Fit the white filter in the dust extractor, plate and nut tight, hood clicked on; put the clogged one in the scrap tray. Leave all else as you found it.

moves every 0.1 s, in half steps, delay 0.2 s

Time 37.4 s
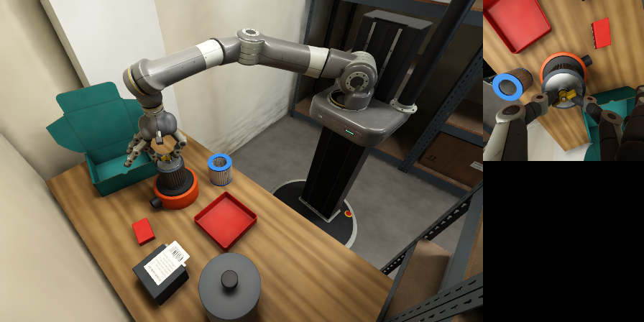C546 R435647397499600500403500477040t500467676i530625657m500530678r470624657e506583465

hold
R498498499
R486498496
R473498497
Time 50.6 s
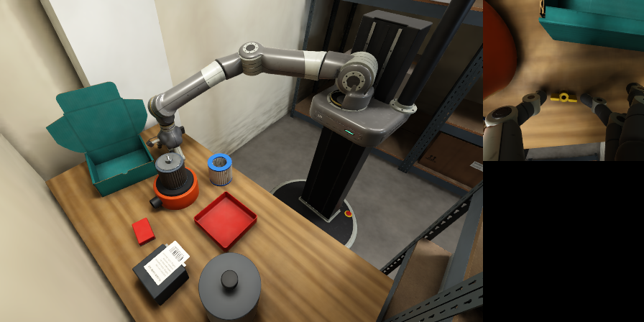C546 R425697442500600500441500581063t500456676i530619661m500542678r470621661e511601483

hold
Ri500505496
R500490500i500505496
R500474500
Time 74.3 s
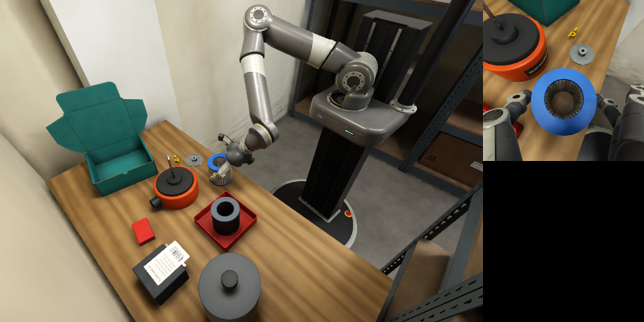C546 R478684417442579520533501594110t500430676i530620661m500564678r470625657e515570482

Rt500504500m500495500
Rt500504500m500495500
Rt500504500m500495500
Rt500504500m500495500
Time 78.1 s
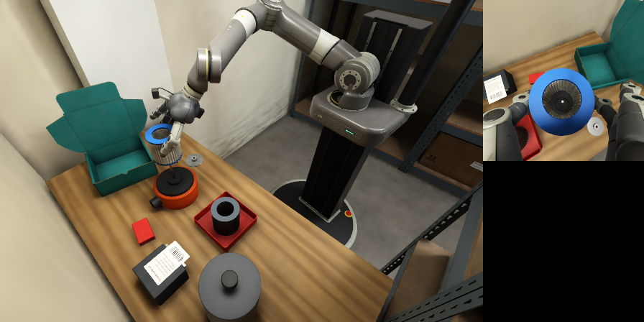C546 R436633397441579483472500596093t500438676i530608670m500554678r470595676e523567496

R502594501e485556502
R500574500e487546499
R500554500e491534499
R502538501e494524498
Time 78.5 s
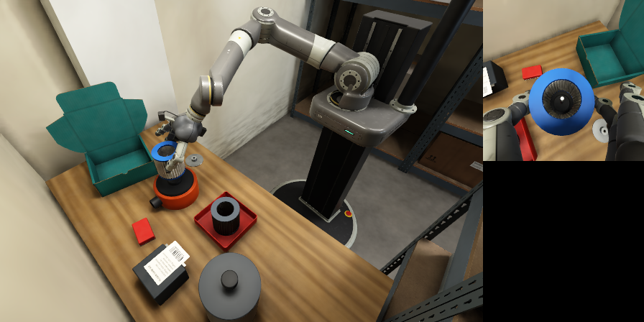C546 R436653398441579483472500596093t500438676i530608670m500554678r470595676e520578496

R502530501e496520500
R500522500e497516501
R500518500
R502510501
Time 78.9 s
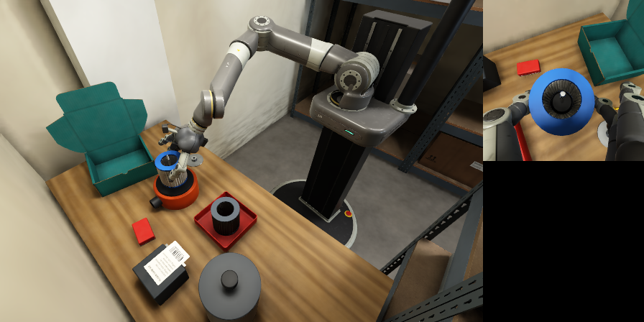C546 R435662398441579483472500596093t500438676i530608670m500554678r470595676e519583496

R502504501
hold
hold
Rt500507500m500489499
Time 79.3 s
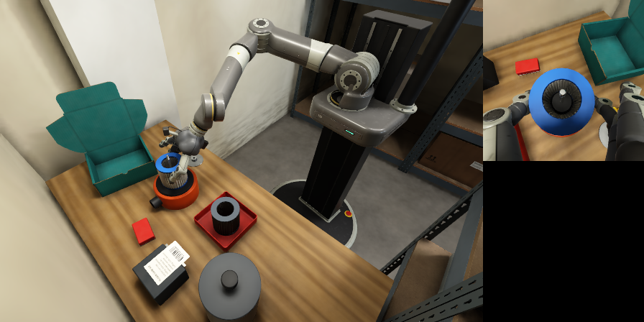C546 R436663398441579482472501596095t500437676i530608670m500555678r470595676e519584496

Rt500499500m500499500
Rt500498500m500501500
Rt500497500m500502500
R500502500t500497500m500504500
Rt500493500i500505497m500510500r500508496
Rt500487500i500509494m500517500r500516492
Rt500491500i500511491m500514500r500522487
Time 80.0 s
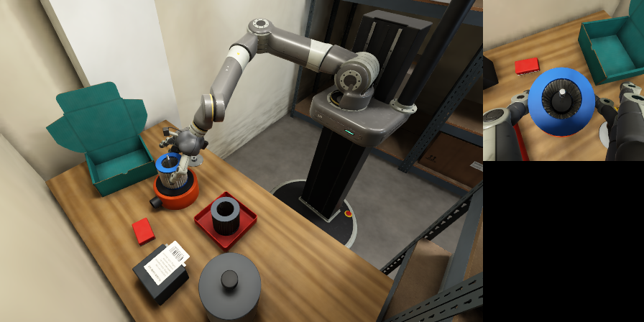C546 R436664398441579482472500596103t500433676i530609670m500559678r470596675e518584496

Ri500510492m500508500r500519488
Ri500509493r500513490
Ri500506495r500507494
Rr500503497
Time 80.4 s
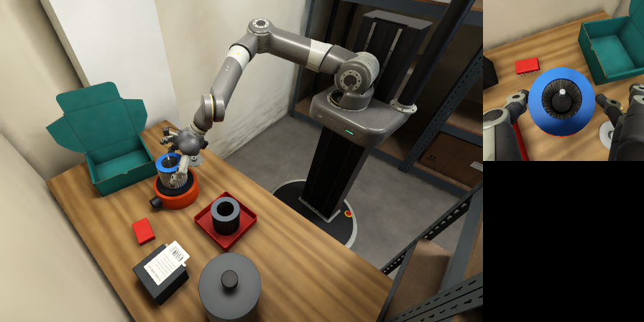C546 R436664398441579483472500596124t500425676i530622660m500573678r470621660e518584496

Rr500503497
Rr500503497
Rr500503497
Rr500503497
Rr500507494
R504490500t500508500m500492500
R512474503t500512500m500489500
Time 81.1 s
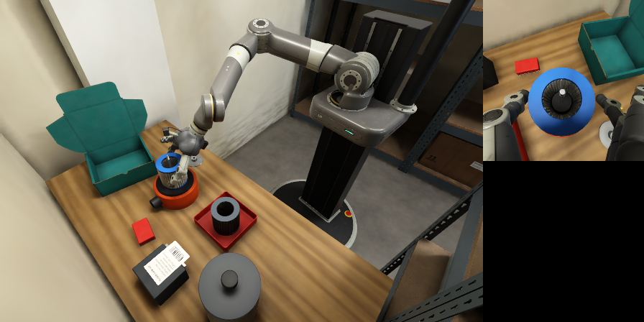C546 R436664398441579483472500596125t500425676i530624657m500573678r470618663e518584496

R520458506m500489500r500503497e515470514
R525446509t500507500m500489500e517464513
R521442508501500498500t500505500m500488500e518456509
R515448507504498493500t500505500m500488500e513454499
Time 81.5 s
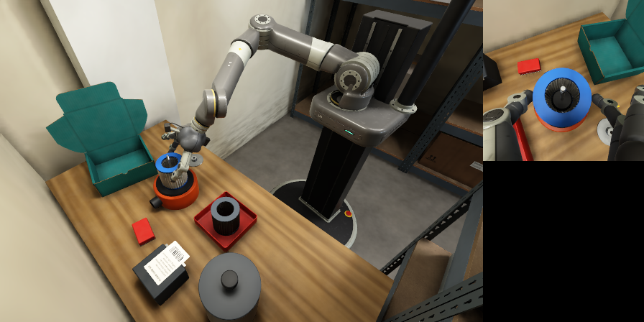C546 R439657399441579482472501596104t500435676i530624657m500562678r470624657e521578498

R510462518506498490500t500507500m500488500e514464504
R505480541506498487500t500509500m500488500
R504492571506496483500t500509500m500488500
R506498599510494478500t500509500m500490500e537492542
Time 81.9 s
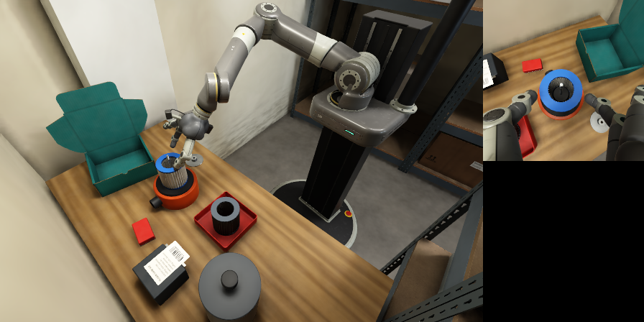C546 R442647402445582484471499596084t500440676i530624657m500548678r470625657e525570500

R508506610512492474500t500509500m500495500e535500541
R508520607512492470500t500511500m500496500e526508533
R506546591512494470500t500512500e506520516
R504578569512494470500t500501499m500497499e485536498
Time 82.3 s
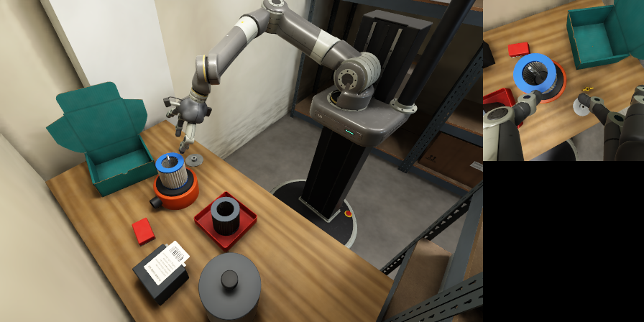C546 R444649427463592489466497594062t500452676i530624657m500537678r470625657e533569509

R502602549512492470500t500504499i500499501m500492498r500497503e471550486
R501612536511492471500t500501500i500500499m500499500r500500501e461558475
R501606529510494473500t500506499i500499501m500495499r500498502e462558471
R501592524510494478500t500503500i500501499m500504501r500501499
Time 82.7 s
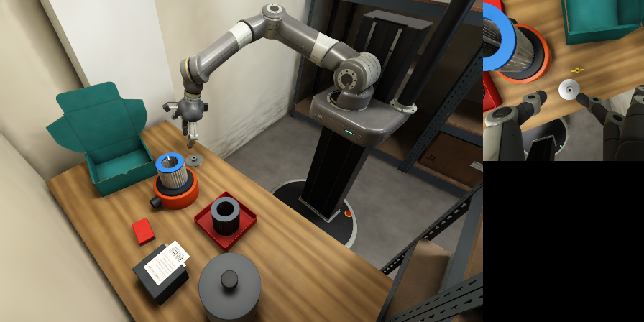C546 R445666438482598494461498592052t500457676i530624658m500532677r470624658e527580507

R500570519506496483500m500499500r500501499
R499548513505498489500t500502501m500504501
R500528507503498495500i500503497r500502498
R500510504
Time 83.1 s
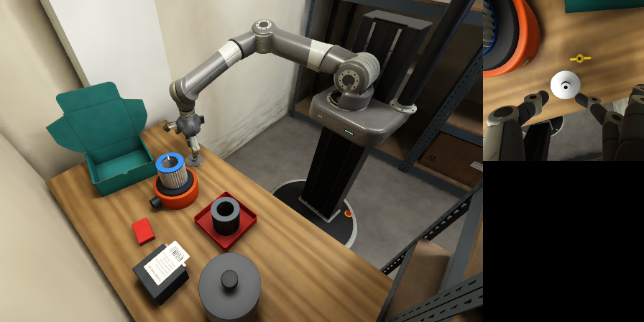C546 R445684443499600499457500590049t500460675i530622659m500533678r470623659e522589501

Rt500501500
R500500500
hold
hold
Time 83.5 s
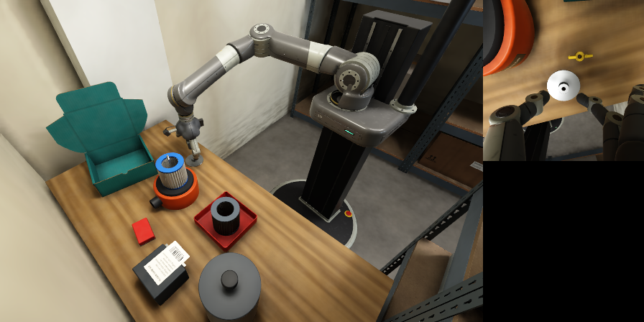C546 R445687444500600500456500590050t500462676i530622659m500535678r470623659e521590501

hold
R500512500t500505500i500502498m500495500r500502498
R502526501501500498500
R502536501t500505500m500495500e497528498
R500540500t500502499i500503497
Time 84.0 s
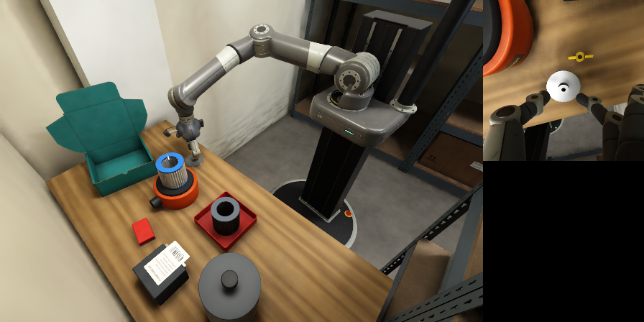C546 R446691444500600500456500590042t500466676i530621660m500531678r470622659e521591500

R500534500t500506499i500502498m500492498r500501499
R500524500t500502499i500503497m500497499r500503498
Rt500506499i500501499m500491498r500500499
Rt500500501i500505496m500503501r500503497
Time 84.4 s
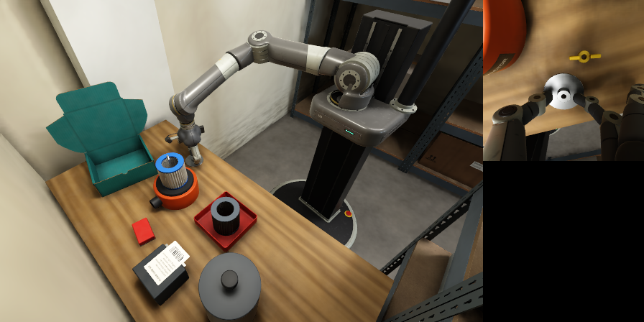C546 R446697444501600500456500590033t500470675i530620661m500526677r470622660e520596500

R499504502500500500500t500499501
Rm500505501
Rt500502501m500497501
Rt500504501
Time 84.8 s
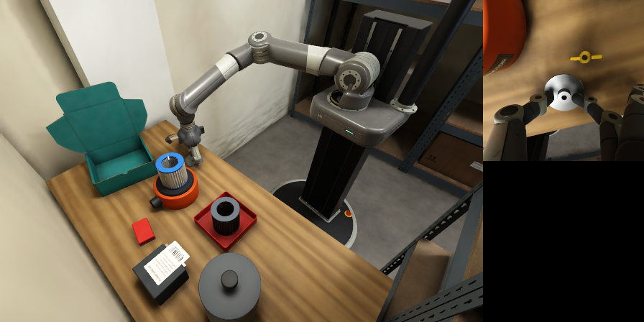C546 R445697444500600500456500590033t500470675i530623659m500527677r470625657e520596500

hold
Rt500505500m500495500
Rt500506500m500499500
Rt500506500
Rt500506500
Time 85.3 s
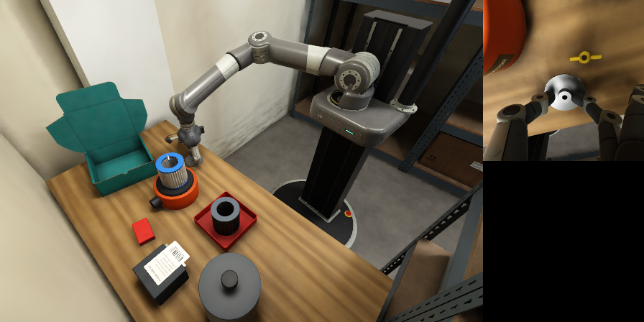C546 R445697444500600500456500590027t500473676i530623659m500524678r470625657e520596500

Rt500506500
Rt500506500
Rt500506500
R502508501t500506499
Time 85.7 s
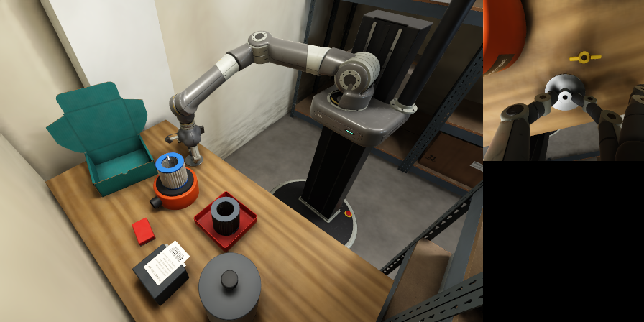C546 R445696444500600500456500590024t500479676i530623659m500526679r470625657e520596500

Rt500507499m500498499
Rt500507499
Rt500504498m500493498r500499501
Rt500508496i500498501m500484495r500494505
Rt500513494i500494505m500476491r500493506
Rt500515494i500492507m500476491r500492506
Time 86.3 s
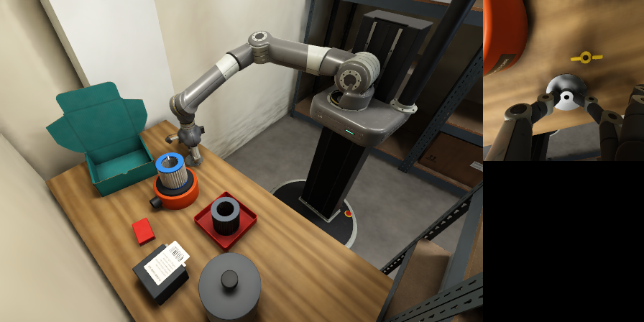C546 R446697444500600500456501590021t500482676i530622660m500526678r470623658e520596500

Ri500493505r500492506
Ri500495504m500477492r500492506
Ri500495503r500492505
R499502502i500494504r500492505
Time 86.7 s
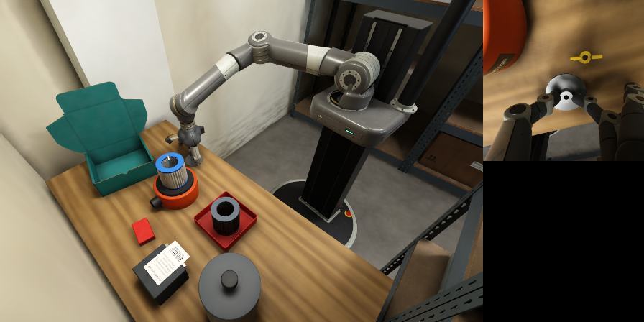C546 R446697444501600500456501590020t500483675i530612668m500525678r470613666e520596500

R499488502r500492505
R498466499i500495503r500492505
R497436486r500492505e501466498
R496412473500498500500t500510497m500483495r500492504
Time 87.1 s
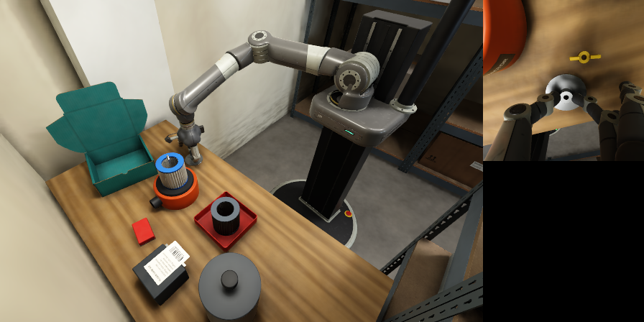C546 R445692444500600500456500590019t500483676i530605672m500525678r470603673e520594500

R493400462500496500500t500511496i500497501m500481494
R490394456500496500500t500513495i500497501m500479493
R491392454501496498500t500514494i500497501m500477492r500498501e492444469
R488392455501496498500i500496502
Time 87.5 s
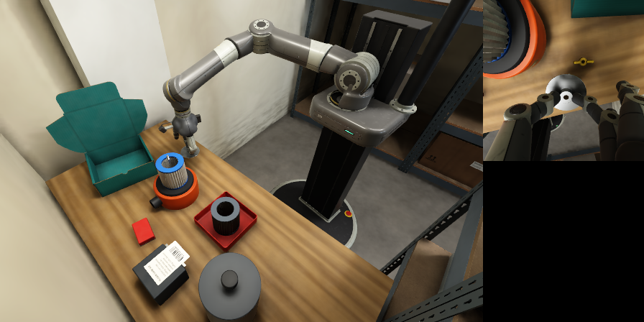C546 R444673436500600500454500589020t500482676i530601674m500525678r470596676e519581496

R488396452i500495502
R488398445500496500500r500499500
R486410429
R482426417500496500500e477474428
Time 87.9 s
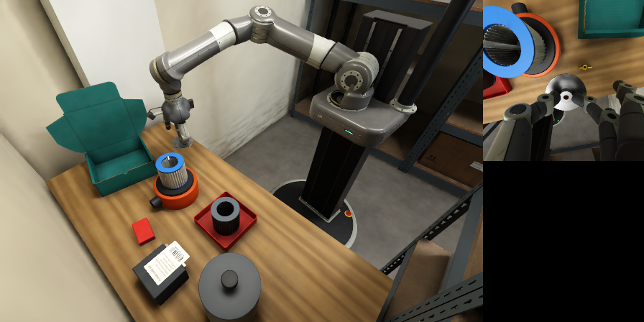C546 R441650426500600500452500588019t500483676i530596676m500525678r470595676e518569487

R481452407501496498500e471492420
R479474406500496500500
R482492420500496500500
R488502438
